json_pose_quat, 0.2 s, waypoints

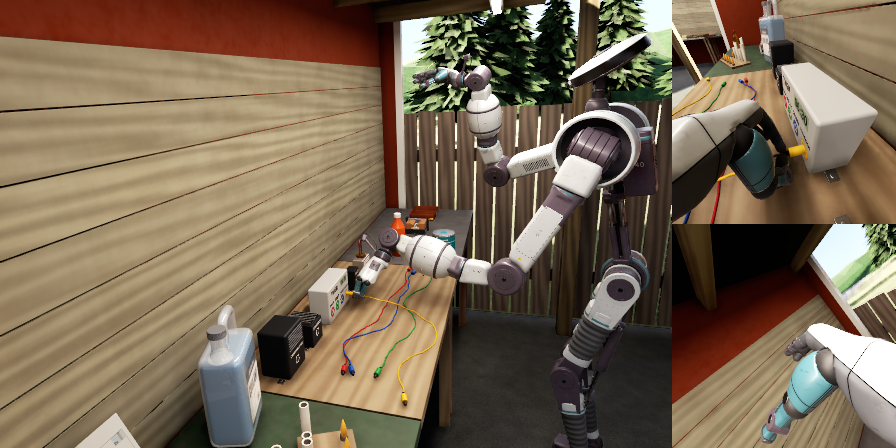R 746 -80 1609, 80 56 -20, 60 -76 25, 119, tips 21 -14 152, 30 130 154, 6 130 155. L 732 502 836, 42 16 -89, 35 -94 0, 0, tips 24 -45 133, 27 -70 135, 9 -54 87. Base. Camera -206 1795 1599, 59 -76 -28, -80 -60 -7
{"right": {"position": [0.746, -0.080, 1.609], "rotation": [0.111, -0.703, -0.326, -0.622], "gripper": 0.119, "thumb": [0.021, -0.014, 0.152], "index": [0.030, 0.130, 0.154], "middle": [0.006, 0.130, 0.155]}, "left": {"position": [0.732, 0.502, 0.836], "rotation": [0.042, -0.957, -0.175, -0.227], "gripper": 0.000, "thumb": [0.024, -0.045, 0.133], "index": [0.027, -0.070, 0.135], "middle": [0.009, -0.054, 0.087]}, "base": [0.000, 0.000, 0.000]}

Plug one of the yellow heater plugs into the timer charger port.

{"right": {"position": [0.746, -0.081, 1.611], "rotation": [0.111, -0.701, -0.327, -0.625]}, "left": {"position": [0.733, 0.502, 0.837], "rotation": [0.043, -0.957, -0.175, -0.229], "gripper": 0.010, "thumb": [0.024, -0.037, 0.134], "index": [0.026, -0.080, 0.135], "middle": [0.009, -0.054, 0.090]}, "base": [0.000, -0.001, 0.000]}
